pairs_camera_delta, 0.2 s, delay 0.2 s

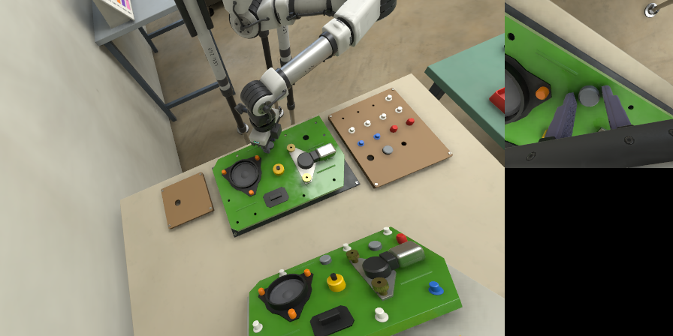R 55 -78 755, 19 39 90, 41 -87 29, 36. Base. Camera 705, -20 -39 -90

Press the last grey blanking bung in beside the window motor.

position x=+3 y=-9 z=-24 rotation rx=+0.0 ry=+0.1 rz=+0.0 grip=+4
